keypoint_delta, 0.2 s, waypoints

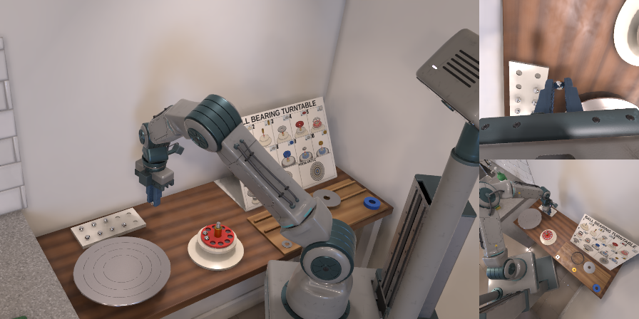R -154 945 1210, -1 100 1, 79 1 -62, 15. Base. Camera 1060, 6 54 84, 99 -10 0

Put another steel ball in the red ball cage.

R549485485505500498498500503 B500500500
